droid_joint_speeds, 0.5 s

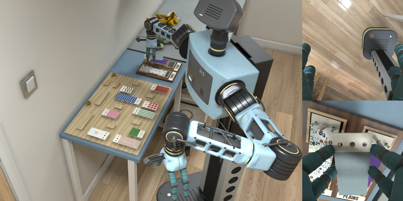R joints -39 33 72 76 47 -92 49, 52 -691 76, 0 0 -100, -41 -91 -1, 45, tips 19 -31 131, 19 31 131, -19 31 131, -19 -31 131. L joints 151 79 -131 113 107 -105 122, 383 369 397, 0 0 -100, 0 -100 0, 112, tips 19 66 131, 19 -66 131, -19 -66 131, -19 66 131. Torso joints 790. Base. Camera 676 936 1288, -27 -69 -67, -94 35 2

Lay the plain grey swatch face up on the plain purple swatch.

[0.06, 0.10, 0.04, -0.28, -0.06, 0.07, 0.11, 0.73, 0.000, 0.000, 0.000, 0.000, 0.000, 0.000, 0.000, 0.000, 0.000, 0.000, 0.000, 0.000, 0.00, 0.00, 0.00, 0.00, 0.00, 0.00, 0.00, 0.00, 0.000, 0.000, 0.000, 0.000, 0.000, 0.000, 0.000, 0.000, 0.000, 0.000, 0.000, 0.000, 0.000, 0.000, 0.000, 0.000]
